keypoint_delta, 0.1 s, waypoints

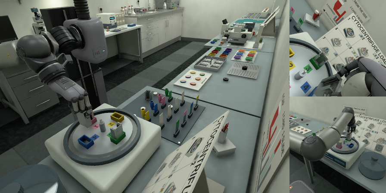R -194 279 381, 0 100 1, 86 0 -50, 18, tips 12 18 104, 12 59 105, 6 38 53, -8 36 47. Base. Camera 489, -3 52 85, 100 5 0

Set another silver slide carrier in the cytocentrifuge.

R494530483513501492486501504t501518495i502484495m500500500r500499501 B500500500
